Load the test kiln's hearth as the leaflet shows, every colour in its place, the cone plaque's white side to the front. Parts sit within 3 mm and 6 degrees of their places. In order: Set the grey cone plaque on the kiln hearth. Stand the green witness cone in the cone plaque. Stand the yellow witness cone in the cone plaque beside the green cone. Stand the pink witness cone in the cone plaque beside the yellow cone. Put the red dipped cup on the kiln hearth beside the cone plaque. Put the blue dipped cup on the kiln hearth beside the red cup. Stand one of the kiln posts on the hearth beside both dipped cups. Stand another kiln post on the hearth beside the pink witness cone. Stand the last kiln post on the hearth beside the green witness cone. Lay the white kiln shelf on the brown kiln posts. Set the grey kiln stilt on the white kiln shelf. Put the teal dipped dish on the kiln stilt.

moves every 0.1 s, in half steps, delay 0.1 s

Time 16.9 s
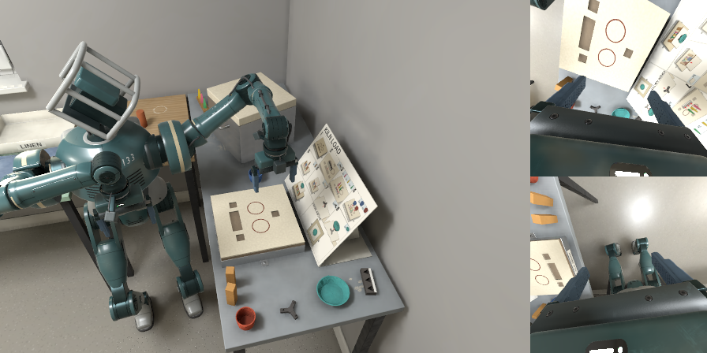C544 R411695404500600501407500463110e340653387 L510698449499600500593501538110e491656521

hold
R500496500 L500496500
R500486500e500486500 L500486500e500486500
R500472500e500470500 L500472500e500472500
R500460500e500460500 L500460500e500460500
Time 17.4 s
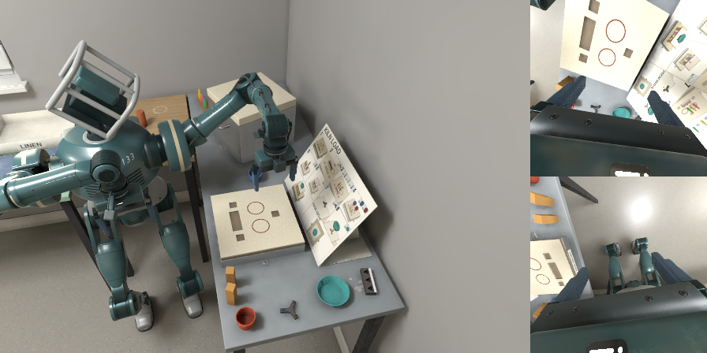C544 R411693404500600501407500463110e340652387 L510696449499600500593501538110e491655521

R500450500e501456502 L500450500e499454498
R500446500e501454502 L500446500e497452499
R500452500e501454502 L500452500e499454498
R500458500e500456500 L500458500e500458500
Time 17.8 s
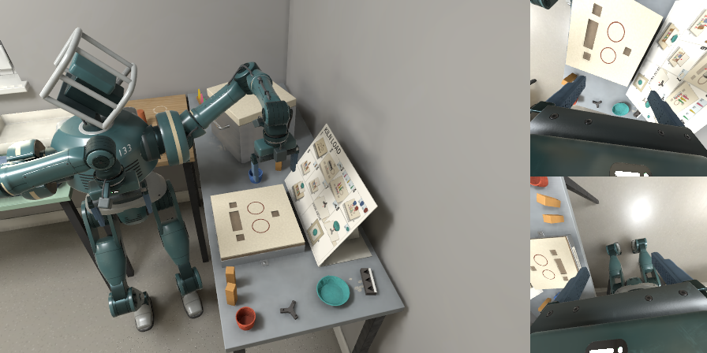C544 R411682404500600500407500463110e340643387 L510686449499600500593501538110e491645521

R500460500e500458500 L500460500e500458500
R500460500e500460500 L500460500e500458500
R500460500e500460500 L500460500e500460500
R500460500e500460500 L500460500e500460500
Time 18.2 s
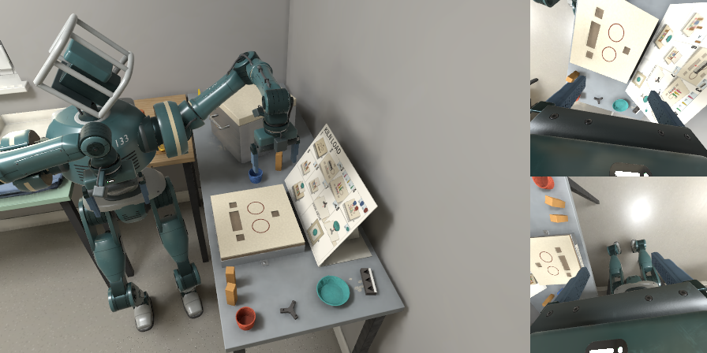C544 R411674404500600500407500463110e340634387 L510677449499600500593501538110e491636521

R500462500e499460498 L500462500e501460502
R500458500e500458500 L500458500e500458500
R500458500e500458500 L500458500e500458500
R500462500e499460498 L500462500e501460502
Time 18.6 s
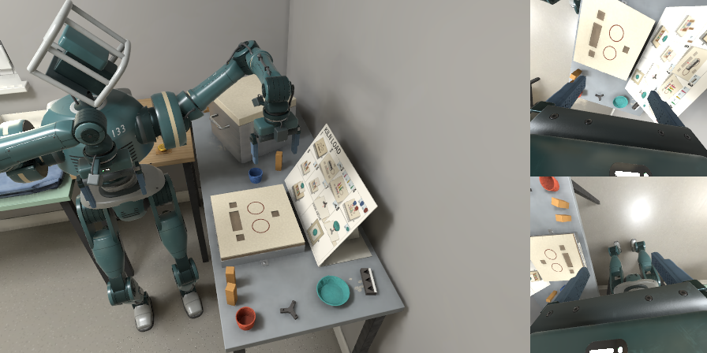C544 R411665404500600501407500463110e340625387 L510668449499600500593501538110e491627521

R500472500e500464496 L500472500e504464502
R500486500e498478497 L500484500
R500496500 L500496500
hold
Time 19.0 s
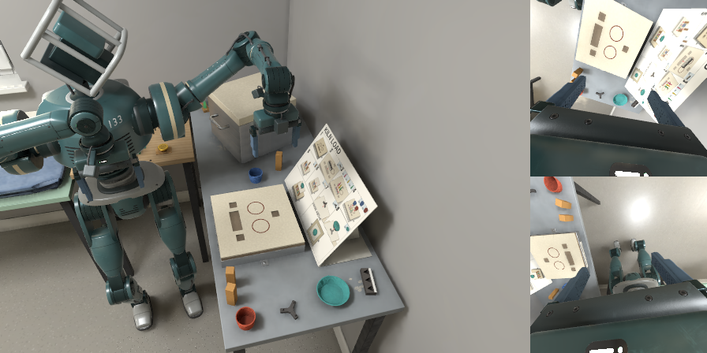C544 R411660404500600501407500463110e340618386 L510663449499600500593501538110e491620521

hold
hold
hold
B500500502
B501500507
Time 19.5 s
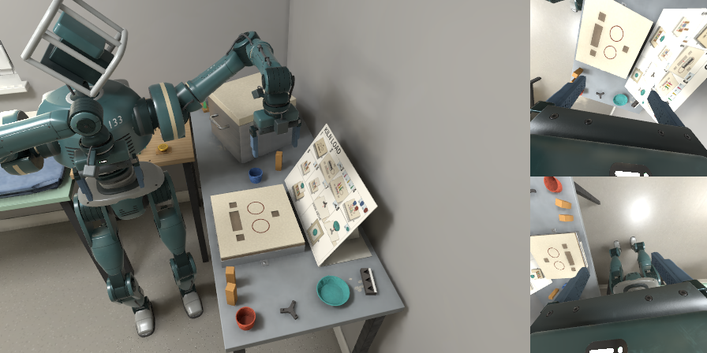C544 R411660404500600501407500463110e340618387 L510663449499600500593501538110e491620521

B503501515
B505501523
B507502531
B508502538
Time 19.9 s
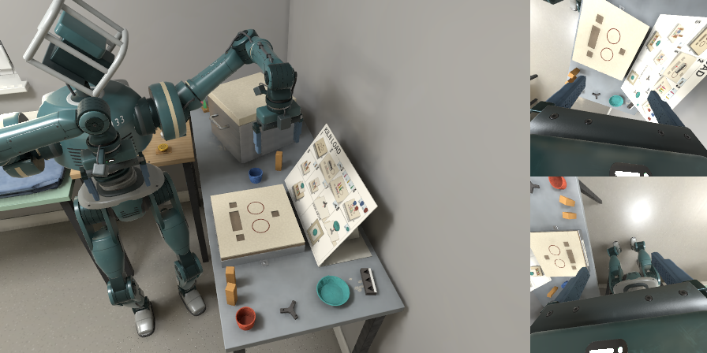C544 R416660405500600500409500459110e345618384 L512663455499600500591501542110e490620525

B509503545
B510503551
B511503557
B512504563
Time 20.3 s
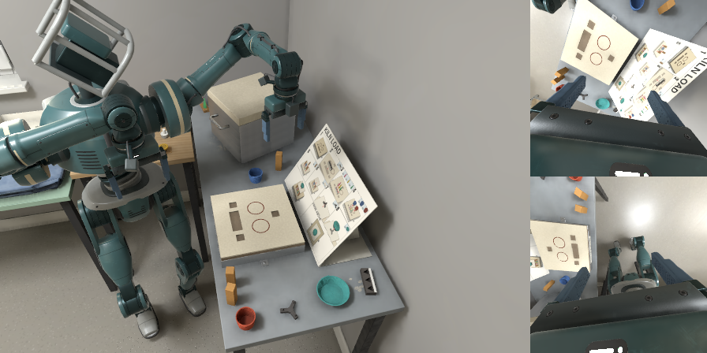C544 R429660409500600500416500446110e360618379 L517663471499600499584501554110e487620537

B513504567
B514504572
B515505576
B516505579
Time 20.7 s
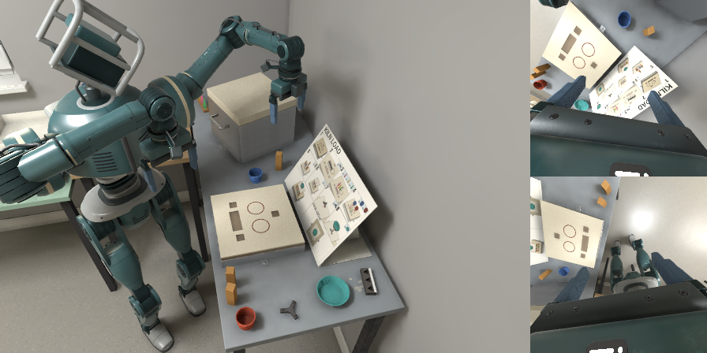C544 R449660419499600500430500428110e392618374 L521663500499600499569501572110e474621559

B516505582
B516505585
B517506586
B517506586
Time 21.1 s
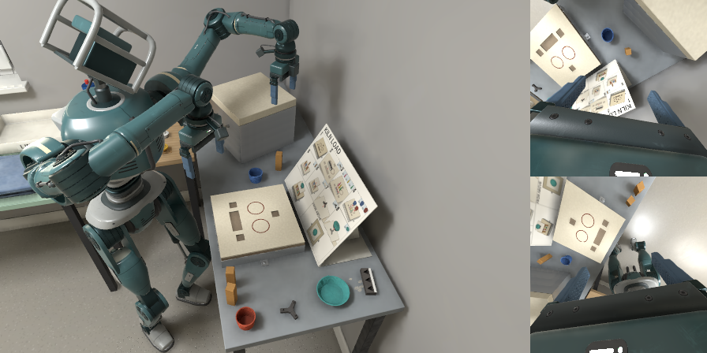C544 R466660432499600500447500415110e415618375 L518663527500600499552501585110e462621572

B517506586
B517505585
B516505583
B516505581
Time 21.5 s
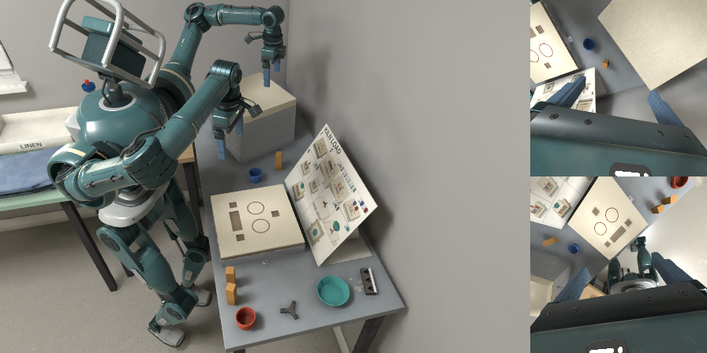C544 R481660452499600500470500405110e446618384 L508663557500600499529501596110e443621586

B515505577
B515505575
B514505570
B513504566
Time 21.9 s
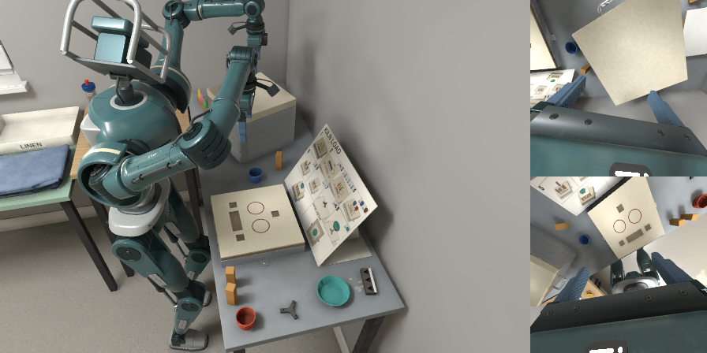C544 R490660475499600500495500400110e477618403 L490663583500600499504501600110e417621596

B511503559
B510503553
B509503548
B508502541
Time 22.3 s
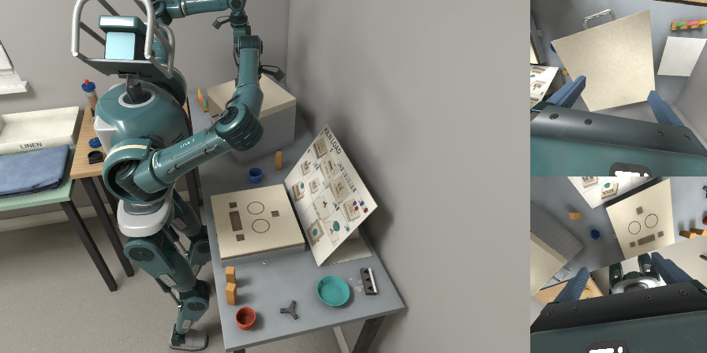C544 R493660489499600500510500400110e489618414 L477663596500600499489501599110e404621598

B507502534
B505501526
B504501519
B502501511
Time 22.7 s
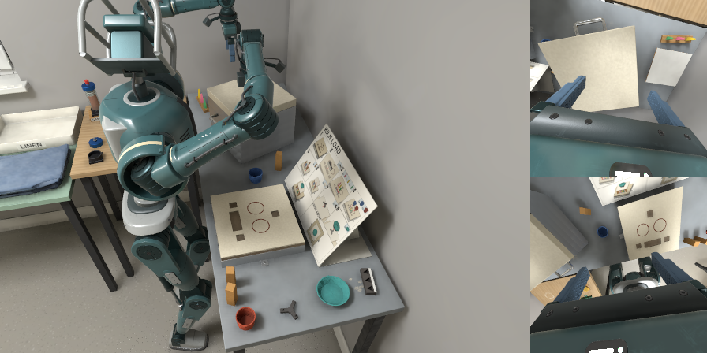C544 R494660498499600500519500402110e497618424 L468663603500600499480501598110e394621598

hold
hold
hold
hold
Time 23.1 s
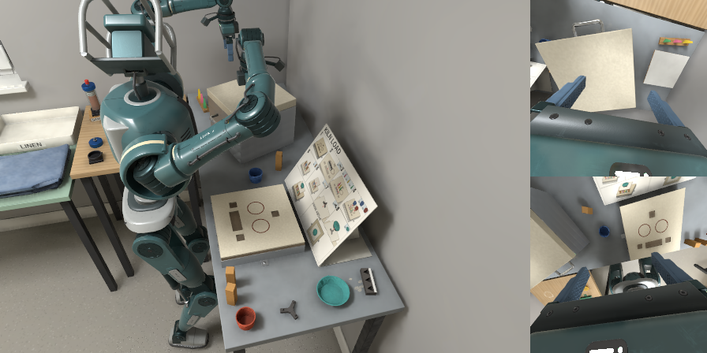C544 R493660499499600500520500402110e499618426 L466663604500600499479501598110e392620598

hold
R506490471501510502500 L485518518499510498495
R511482442499522503500 L471536534501520497488
R516484415499532503500 L462556542501530495500
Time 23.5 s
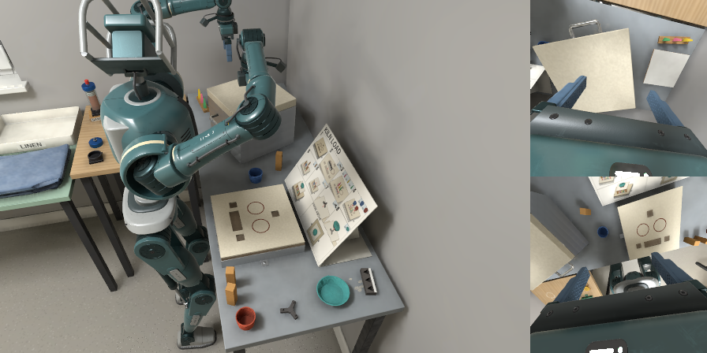C544 R494659495499600500515500401110e499618424 L464666607501600499483501599103e391622599

R519492404499536505500 L461566544501536495491e454556509
R520496401499540505500 L463572543500538496500
R521498403500540504500e481508406 L462570542501538497492
R518500410500538504500e477510411 L463566539500538496500
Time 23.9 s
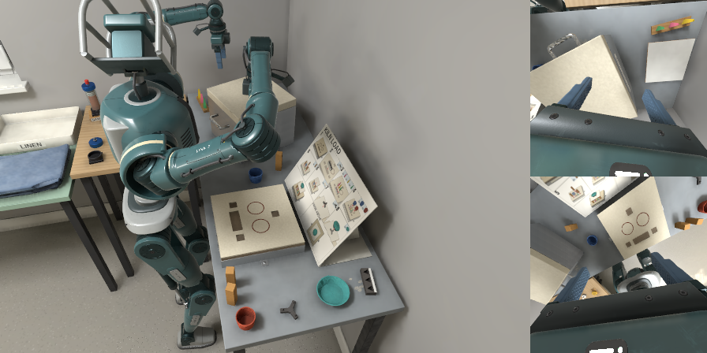C544 R498657476496600500488500401110e498619405 L457680616505600498509501600086e382634601

R517500412501538506500e475516417 L465564538500538496493
R518500414500540504500 L466564537500538496500
R517500417500540504500 L466564537500536496492
R518500421500538504500 L468562536499536494500
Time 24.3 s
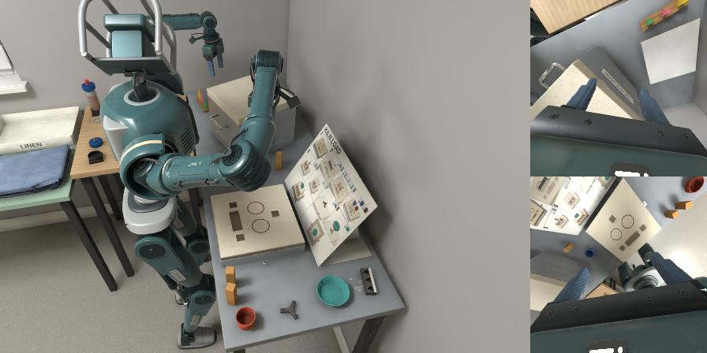C544 R502657457493600503460500408110e493622387 L449693624508600496536501593071e375635599

R522500424503538505500 L468560536497538495493
R526504423502538503500 L468560536498538497500
R529508428502538503500e467524450 L468560536498538497492
R537510433502538503500e470522458 L466564537497538495500
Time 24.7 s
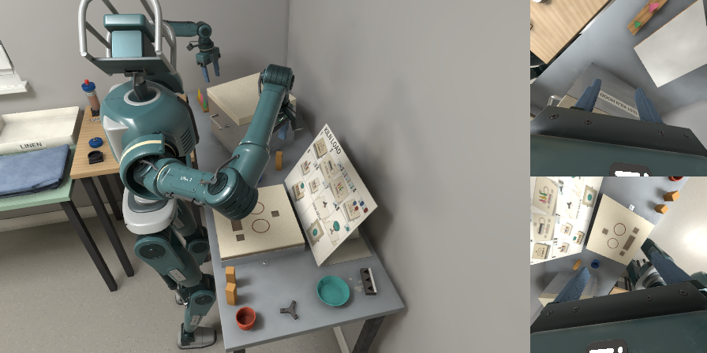C544 R507658441491599508436500423110e486628373 L442706632510599492560501580056e373637598

R541512437502538503500e475526463 L465564538497538495492
R547516443504540502500e480524470 L465566538498538497500
R550520448504540502500 L463570539496538498493
R555520455504540502500 L461574540496538498500
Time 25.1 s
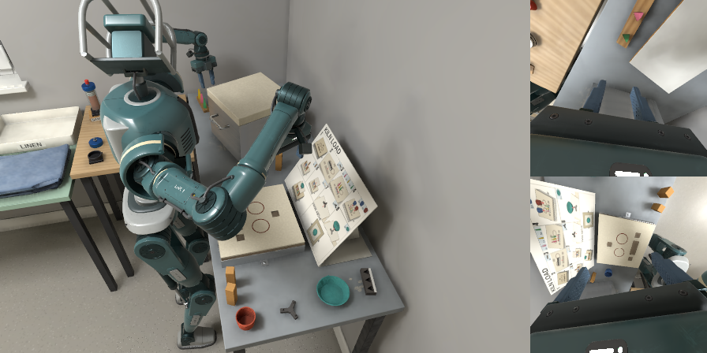C544 R516661428491599513417500444110e481634365 L435720640510599486579500561040e374642600

R559524462504538502500 L462574542496536498497
R562526467504538502500 L468566536496530498500
R564528470504538500500 L477550523499522498500
R564528475504538500500 L488528512
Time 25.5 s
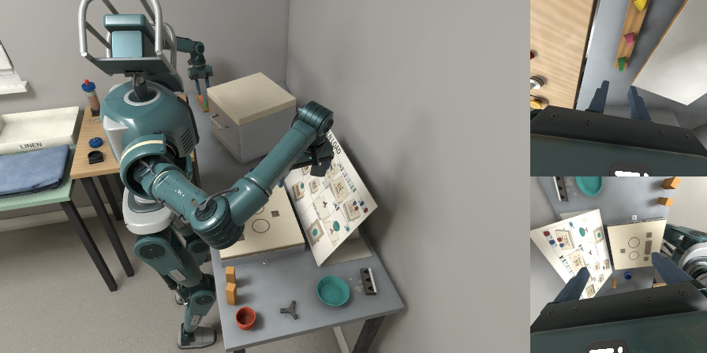C544 R528666420493598518405499470110e480637363 L427735647508598481591500541035e380648604

R565528477504538500500 L496508505500504500500
R566530478504540500500 L500500500
R567530480504540500500
R567528480504538500500e514502512
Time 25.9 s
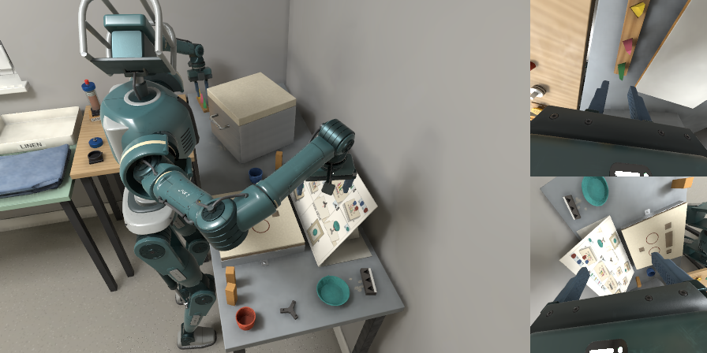C544 R542672415499598522400499499110e482640364 L426737648508598480593500537035e382650605

R566528478506538499500e514500512
R566530478505538497500
R566532478505540497500
R567532480503538498500
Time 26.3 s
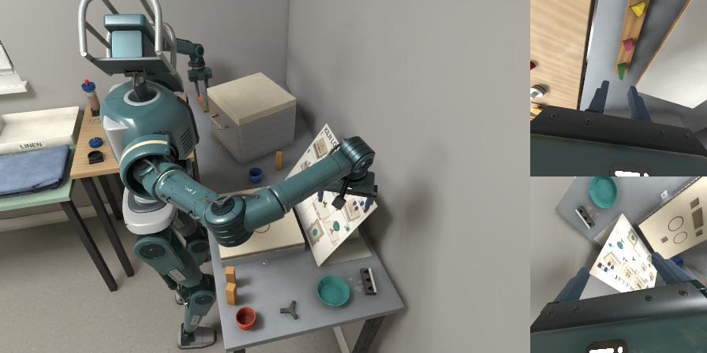C544 R556679410506597525404500527110e485640366 L426737648508598481593500538035e382650605

R565534479503538498500
R565542479505540497500
R560548480505540497497
R554556481504538495500
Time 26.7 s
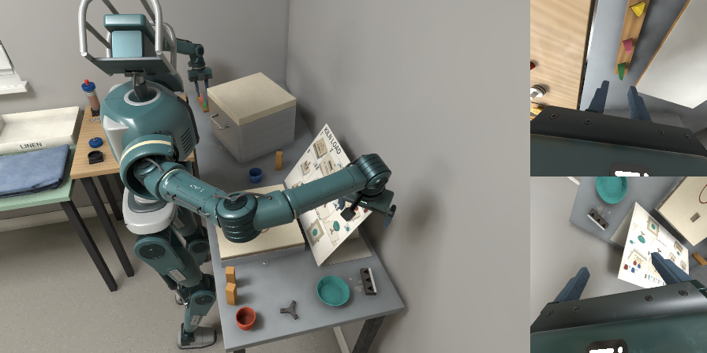C544 R570687406515596525415499553110e490643370 L426737648508598481593500538035e382650605

R551560483504538495500
R545566485504538495500
R537572487502540496500
R527580491502540496500e508518505
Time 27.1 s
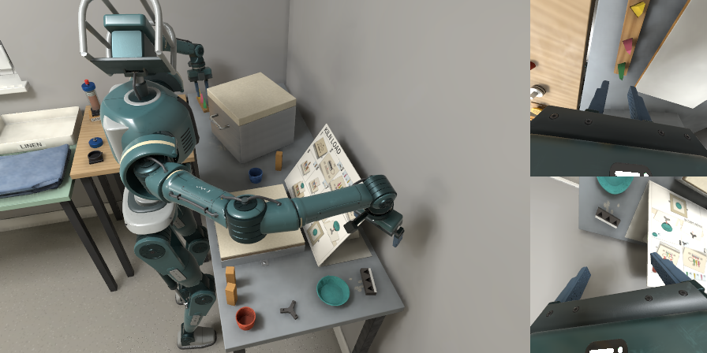C544 R580700402524595522434500575107e493648373 L426737648508598481593500538035e382650605

R521582492504538495500e503520501
R513584494504538495500
R507590496502538496500
R503594498501540495500
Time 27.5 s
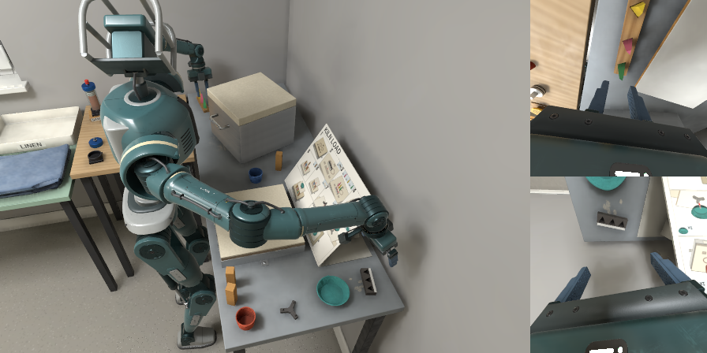C544 R584718401532593516458499591107e495653374 L426737648508598481593500538035e381650605

R503596498501540495500
R503598498501538495500
R501600497501536495500
R501588497501532497500
